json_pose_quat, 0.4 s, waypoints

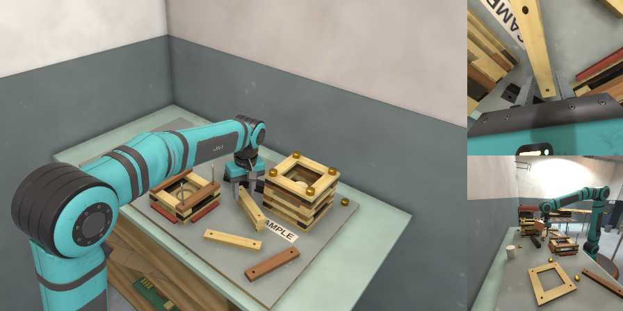R 663 147 60, 0 0 -100, -94 33 0, 41. Base. Camera 43 -439 789, 58 59 -57, 73 -69 2
{"arm": {"position": [0.663, 0.147, 0.060], "rotation": [0.001, 0.579, -0.815, -0.001], "gripper": 0.041}, "base": [0.000, 0.000, 0.000]}

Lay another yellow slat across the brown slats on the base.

{"arm": {"position": [0.663, 0.147, 0.061], "rotation": [0.002, 0.579, -0.815, -0.002], "gripper": 0.029}}
